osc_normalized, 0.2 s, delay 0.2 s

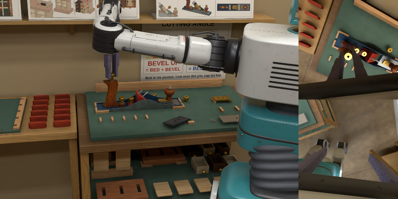R 269 -200 302, 0 0 -100, 0 -100 0, 128. L 270 640 166, 0 0 -100, 88 -48 0, 23. Base. Camera -977 162 682, 88 23 -42, 27 -96 4

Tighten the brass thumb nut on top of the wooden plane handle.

[0.000, 0.000, 0.000, 0.000, 0.000, 0.000, -1.00, 0.002, -0.001, -0.007, -0.002, 0.001, -0.710, 0.73, 0.000, 0.000, 0.000]
